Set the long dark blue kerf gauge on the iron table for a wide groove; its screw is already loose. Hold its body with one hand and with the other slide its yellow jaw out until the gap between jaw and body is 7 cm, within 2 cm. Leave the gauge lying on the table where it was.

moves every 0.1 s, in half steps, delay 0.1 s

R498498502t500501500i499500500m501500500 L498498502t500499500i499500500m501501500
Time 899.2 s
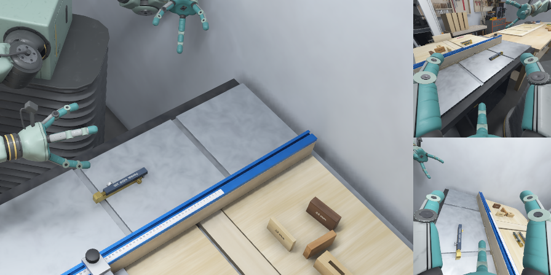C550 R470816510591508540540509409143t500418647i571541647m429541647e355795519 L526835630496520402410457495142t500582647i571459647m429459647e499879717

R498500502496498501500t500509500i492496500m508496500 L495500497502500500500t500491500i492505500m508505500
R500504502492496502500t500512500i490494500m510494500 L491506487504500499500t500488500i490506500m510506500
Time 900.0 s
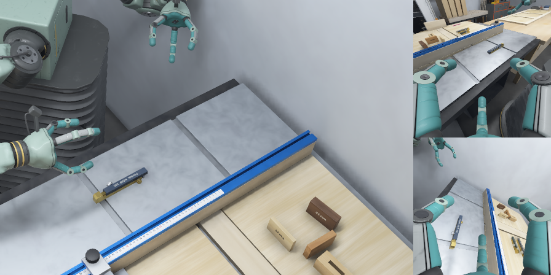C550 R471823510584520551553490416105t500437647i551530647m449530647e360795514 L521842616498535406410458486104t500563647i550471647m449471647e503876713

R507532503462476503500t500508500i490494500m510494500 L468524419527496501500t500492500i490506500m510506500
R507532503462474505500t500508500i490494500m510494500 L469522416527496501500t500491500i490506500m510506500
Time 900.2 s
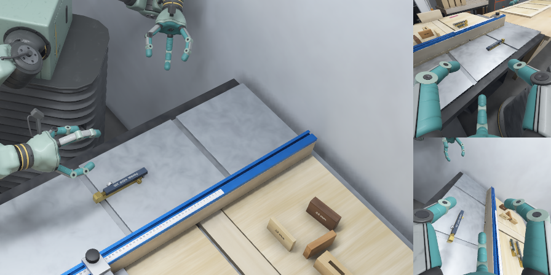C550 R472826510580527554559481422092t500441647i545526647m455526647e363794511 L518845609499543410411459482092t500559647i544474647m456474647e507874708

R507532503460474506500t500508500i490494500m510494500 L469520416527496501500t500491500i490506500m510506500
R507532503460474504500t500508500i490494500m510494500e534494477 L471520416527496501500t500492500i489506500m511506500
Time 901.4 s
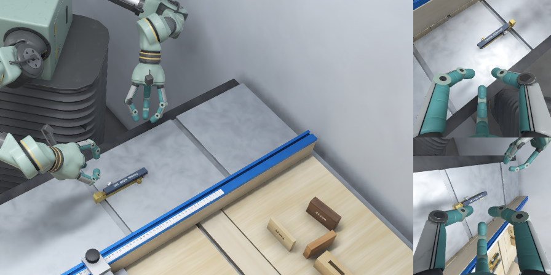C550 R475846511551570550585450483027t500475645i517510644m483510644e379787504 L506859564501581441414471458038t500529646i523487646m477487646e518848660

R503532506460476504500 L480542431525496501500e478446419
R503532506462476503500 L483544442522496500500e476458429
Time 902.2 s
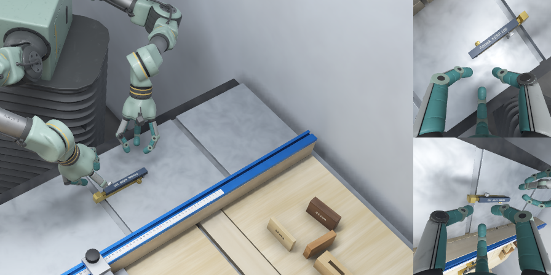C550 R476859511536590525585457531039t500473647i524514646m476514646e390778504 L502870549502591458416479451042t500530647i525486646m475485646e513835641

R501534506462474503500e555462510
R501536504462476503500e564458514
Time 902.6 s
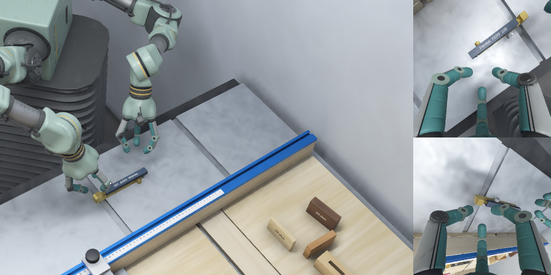C550 R477866511531595508579469553039t500473647i524514646m476514646e399771506 L502871549502590457416479451042t500530647i525486646m475485646e513835641

R499522506474482503500e555476510
R499516504482486502500e535492501
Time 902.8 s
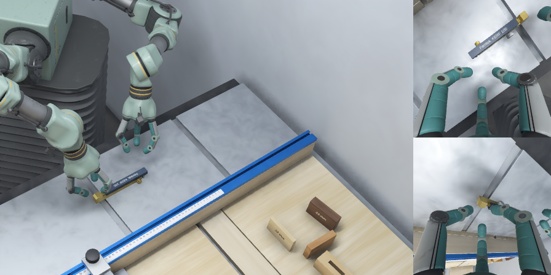C550 R477869511530595500576476560039t500473647i524514646m476514646e405766509 L502870549502590457416479451042t500530647i525486646m475485646e513835641

Re518502497
R498502502
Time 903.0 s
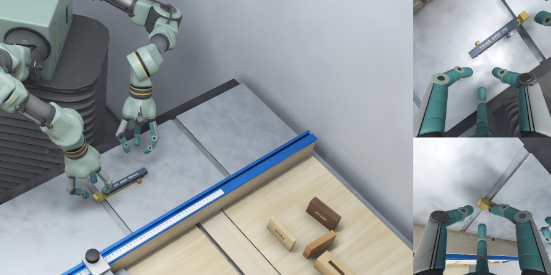C550 R477871511530595497573479565039t500473647i524514646m476514646e408765509 L502871549502590457416479451042t500530647i525486646m475485646e513835641

R498498502498500500500
hold
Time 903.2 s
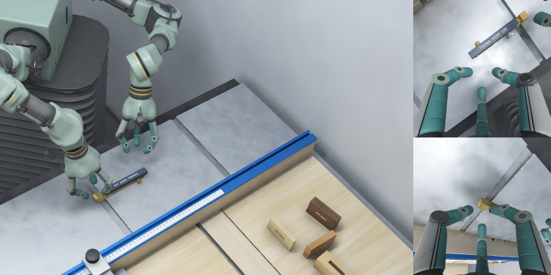C550 R477871511530595496573480565039t500473647i524514646m476514646e409765509 L502870549502590457416479451042t500530647i525486646m475485646e513835641

hold
hold
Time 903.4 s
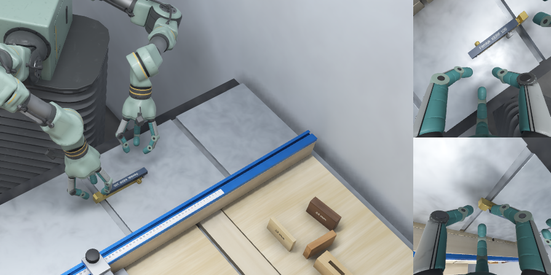C550 R477871511529595496573480565039t500473647i524514646m476514646e409765509 L502870549502590457416479451042t500530647i525486646m475485646e513835641

hold
R496496503
R497494505 L497496505
L497494505
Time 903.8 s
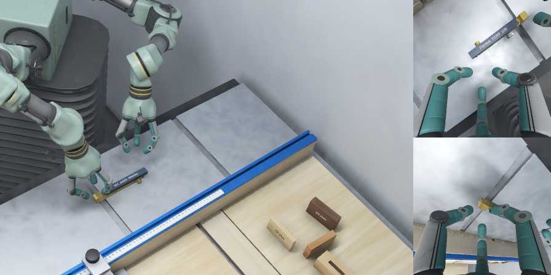C550 R477871511529595496573480565039t500473647i524514646m476514646e409765509 L502870549502590457416479451042t500530647i525486646m475485646e513835641

R497496505
hold
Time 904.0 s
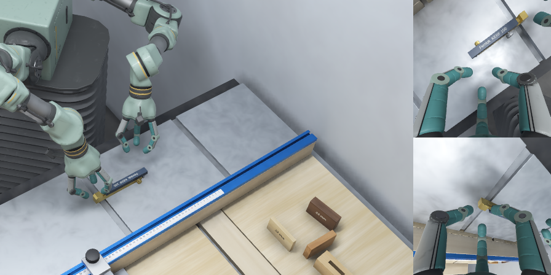C550 R477870511529595496573480565039t500473647i524514646m476514646e409764510 L502870549502590457416479451042t500530647i525486646m475485646e513835641

hold
R498500500
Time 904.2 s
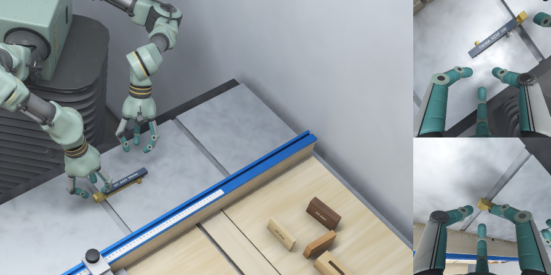C550 R477871511529595496573480565039t500473647i524514646m476514646e409764510 L502870549502590457416479451042t500530647i525486646m475485646e513835641

R502512500e504524477
R504528499500498500500e504544458
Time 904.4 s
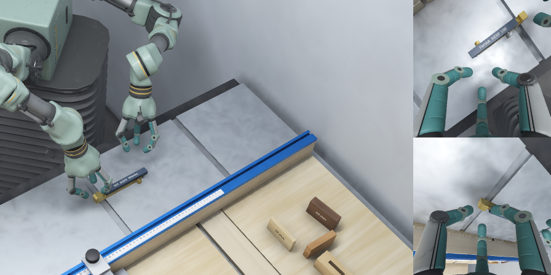C550 R477871511529595496573480565039t500473647i524514646m476514646e409764510 L502870549502590457416479451042t500530647i525486646m475485646e513835641

R506540501e504560446
R504542501t500504500i497499500m503499500e502564449
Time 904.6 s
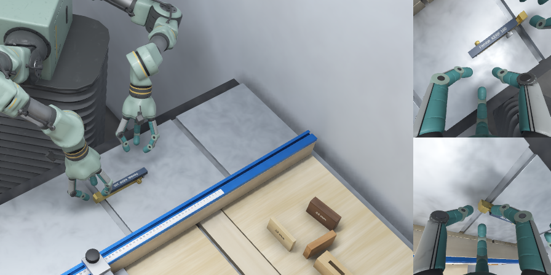C550 R477875511529596496573480566039t500473647i524514646m476514646e409770505 L502870549502590457416479451042t500530647i525486646m475485646e513835641

R502534502500500498500t500505500i496498500m504498500e500556457
R500522502t500505500e496542470
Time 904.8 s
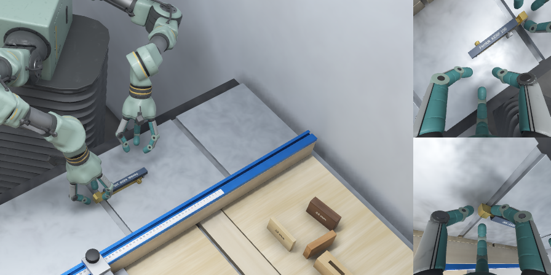C550 R478878511529596497573480566036t500475647i523513646m477513646e409773502 L502870549502590457416479451042t500530647i525486646m475485646e513835641

R498510502t500505500i496498500m504498500e496532478
R498506502t500505500i497498500m503498500e497526484
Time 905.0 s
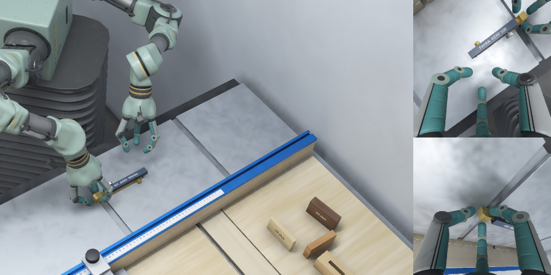C550 R478880511530595497573479566030t500478647i520512646m480512646e409777500 L502870549502590457416479451042t500530647i525486646m475485646e513835641

Rt500505500i497498500m504498500e498518488
Rt500505500i496498500m504498500
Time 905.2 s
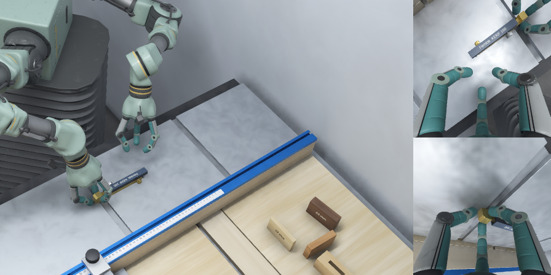C550 R478880511530595496573480566025t500482647i518511646m482511646e408779498 L502870549502590457416479451042t500530647i525486646m475485646e513835641

Rt500505500i496498500m504498500
Rt500505500i496498500m504498500
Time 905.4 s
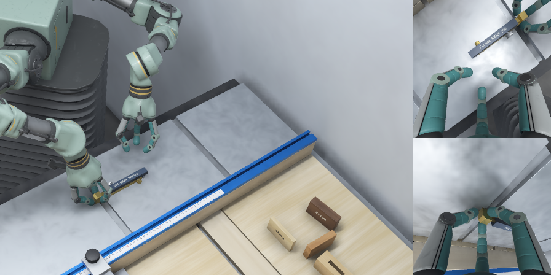C550 R478881511530595496573480566020t500485647i517510646m484510646e408780498 L502870549502590457416479451042t500530647i525486646m475485646e513835641

Rt500505500i501500500m499500500
Rt500505500m499500500
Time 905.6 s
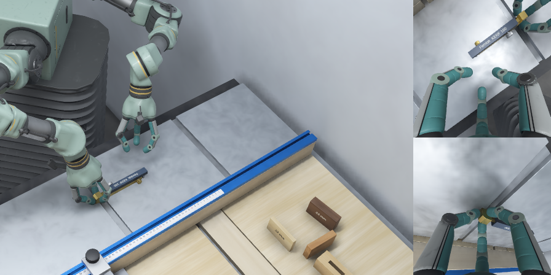C550 R478881511530595496573480566017t500488647i516509647m485509647e408780498 L502870549502590457416479451042t500530647i525486646m475485646e513835641

Rt500502498i495497498m505497498
Rt500506496i489494495m511494495
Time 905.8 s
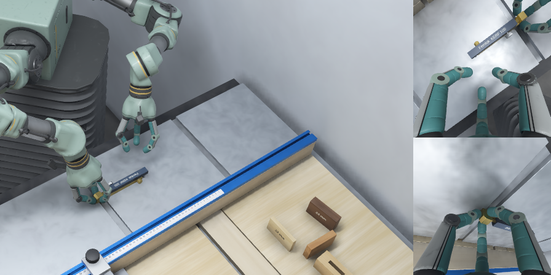C550 R478881511530595496573480566016t500490647i517509647m484509647e408780498 L502870549502590457416479451042t500530647i525486646m475485646e513835641

Rt500509494i484491492m515491492
Rt500509495m515492492
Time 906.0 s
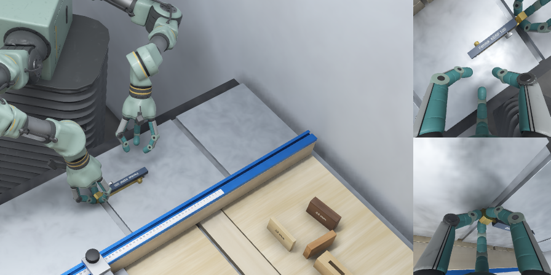C550 R478881511530595496573480566012t500491645i515508646m486507646e408780498 L502870549502590457416479451042t500530647i525486646m475485646e513835641

R503496504500494500500
R507496505500488500500m514494493
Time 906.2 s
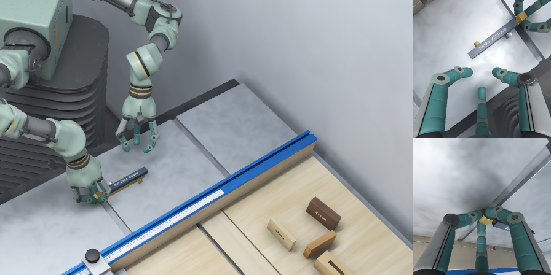C550 R478881511530595496573480566011t500491645i515507646m486506646e408780498 L502870549502590457416479451042t500530647i525486646m475485646e513835641

R518496507500476500500
R524498509500466500500
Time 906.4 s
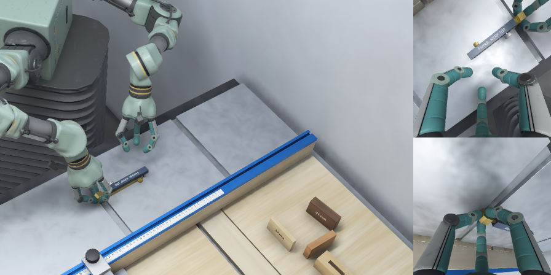C550 R479881511530595498570480569011t500491645i515507646m486506646e408780497 L502870549502590457416479451042t500530647i525486646m475485646e513835641

R531498510500458500500m514495493
R531498512500456500500
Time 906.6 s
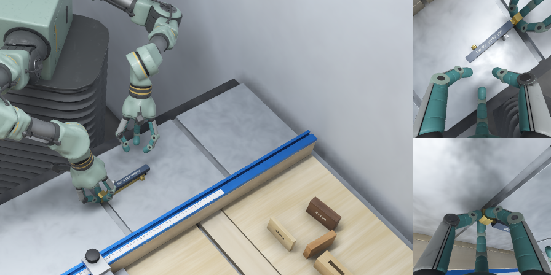C550 R481881511530595501562480576011t500491645i514507646m486506646e410780497 L502870549502590457416479451042t500530647i525486646m475485646e513835641

R529496511500458500500
R524496509500464500500
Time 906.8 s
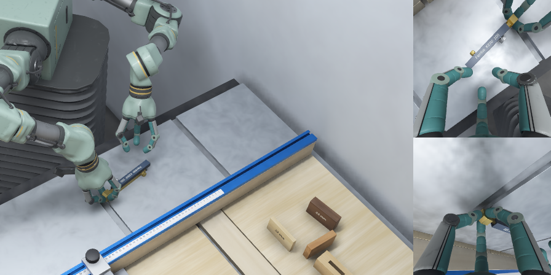C550 R484881512529595505551480584011t500491645i514507646m486506646e412781496 L502870549502590457416479451042t500530647i525486646m475485646e513835641

R518496507500472498500
R511496506500482498500
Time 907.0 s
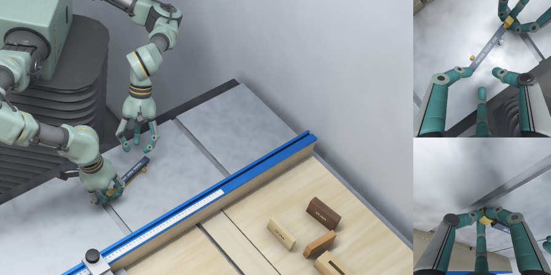C550 R487881513528595509540480589011t500492645i514507646m486506646e414784495 L502870549502590457416479451042t500530647i525486646m475485646e513835641

R505496505500490498500
Ri486491492m515496493
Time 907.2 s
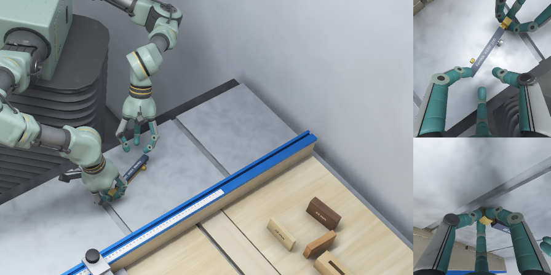C550 R488881513529595510537480591011t500492645i514507646m486506646e414784494 L502870549502590457416479451042t500530647i525486646m475485646e513835641

hold
hold
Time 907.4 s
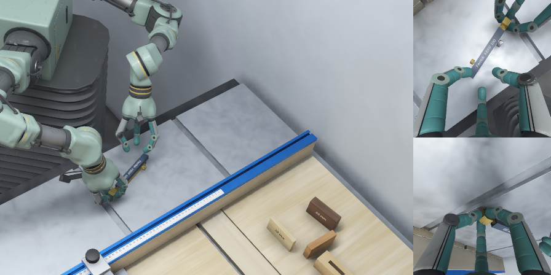C550 R488881514529595510536480591011t500492645i514507646m486506646e414784494 L502870549502590457416479451042t500530647i525486646m475485646e513835641

L511506496500512498500
L525516491499522496500
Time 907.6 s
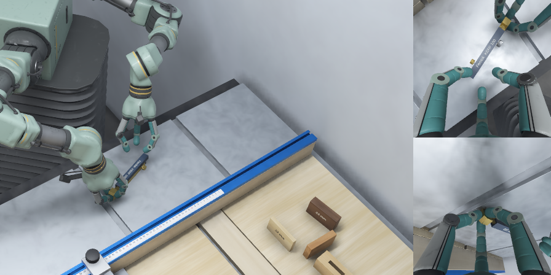C550 R488881514529595510536479591011t500492645i514507646m486506646e414784494 L502870549502590457415479451042t500530647i525486646m475485646e513835641

L522534489499520496500
L513548491t500496500i497502500m503502500
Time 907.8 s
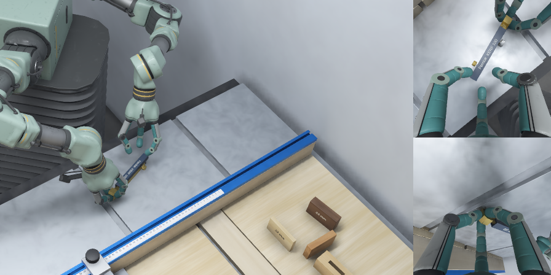C550 R488881514529595510536479591011t500492645i514506646m486506646e414784494 L504872548500590457412480458042t500530647i525486646m475485646e513835641

L501544496t500495500i496502500m504502500
L498528498t500495500m504502500
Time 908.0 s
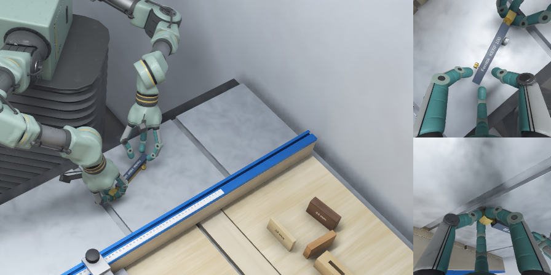C550 R488881514529595510536479591010t500492645i514506646m486506646e414784494 L505877547499590457411480460039t500527647i524487646m476486646e513837641

Rt500507496 L498512500t500495500i496502500m504502500
L498506502t500495500i496502500m504502500
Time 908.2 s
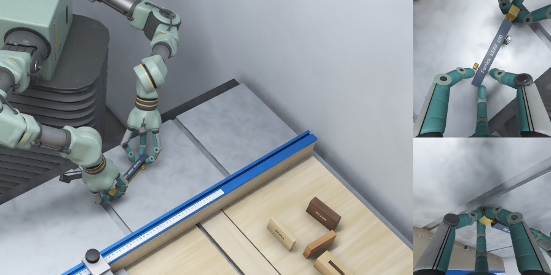C550 R488881514529595510536479591011t500492645i514506646m486506646e414784494 L505879547499590457411480460033t500524647i521488646m478487646e513840641

L498502502t500495500i496502500m504502500
Lt500495500i496502500m504503500
